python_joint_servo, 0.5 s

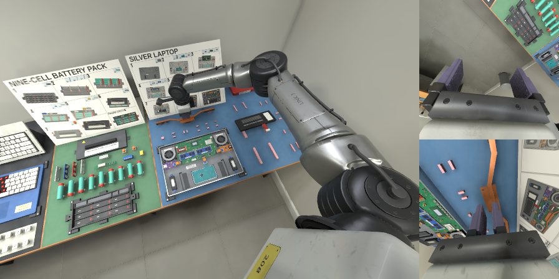R joints 80 41 -105 73 89 -68 -23, 605 -320 67, 0 0 -100, 82 -57 0, 15. L joints 125 60 -111 93 107 -98 31, 512 403 417, 0 0 -100, 0 -100 0, 94. Torso joints 383. Base. Head -48 62. Camera 203 -48 693, 31 -35 -88, -74 -67 0
right.servo_j([1.403, 0.720, -1.825, 1.276, 1.555, -1.189, -0.393])
right.gripper.move(0.015)
left.servo_j([2.179, 1.044, -1.945, 1.623, 1.874, -1.715, 0.545])
left.gripper.move(0.094)
torso.move(0.383)
base.move(0.000, 0.000, 0.000)
head.move(-0.838, 1.081)

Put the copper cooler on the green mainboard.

right.servo_j([1.387, 0.705, -1.819, 1.224, 1.557, -1.179, -0.504])
head.move(-0.837, 1.081)
